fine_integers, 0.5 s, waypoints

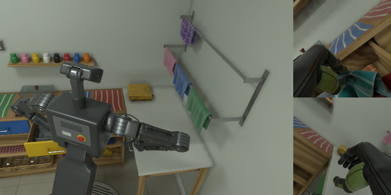R 317 -179 271, 53 33 -78, 66 42 63, 30, tips 15 25 124, 21 69 125, 4 69 125, -12 70 122, -28 71 109. L 298 306 161, 45 21 -87, -79 -36 -50, 1, tips 12 -29 124, 23 -43 123, 5 -47 126, -12 -48 122, -27 -56 108. Base. Camera -696 -493 1383, 78 17 -60, 29 -95 10
31654,-17873,27114,13023,23607,8290,2954,1469,2476,12429,2111,6929,12524,390,6930,12533,-1211,6950,12186,-2775,7148,10941,29758,30626,16102,-22539,14462,-3845,64,1240,-2939,12356,2287,-4333,12320,456,-4674,12551,-1233,-4751,12220,-2749,-5618,10846,0,0,0

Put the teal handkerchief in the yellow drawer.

31692,-17863,27095,13024,23609,8291,2981,1491,2513,12436,2106,6871,12522,393,6937,12530,-1208,6883,12189,-2778,7127,10942,36328,34183,8903,-22923,14741,-3425,0,1670,-4947,11687,1973,-3577,11945,453,-4077,12261,-1222,-4719,12191,-2740,-5624,10845,-11,-5,3
